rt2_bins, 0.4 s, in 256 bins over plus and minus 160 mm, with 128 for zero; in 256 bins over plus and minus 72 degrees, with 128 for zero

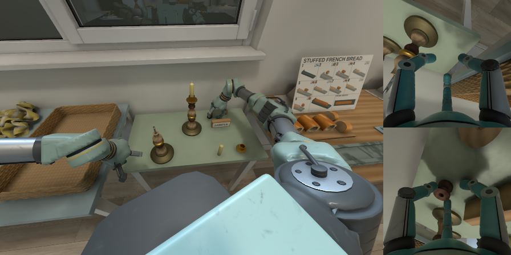R 596 -475 733, 25 23 -94, -94 31 -17, 47, tips 0 -30 147, 32 18 147, -23 15 147. L 455 55 852, 40 -19 -90, -41 84 -36, 50, tips 0 33 147, 29 -17 147, -29 -16 147. Base. Head -29 48. Camera 95 -40 1318, 59 -32 -74, -48 -88 0

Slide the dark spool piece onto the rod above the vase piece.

0 128 128 128 128 128 128 199 128 132 126 128 128 128 130 125 127 128 128 128 128 128 128 165 128 128 128 128 128 128 128 128 128 128 128 128 128 128
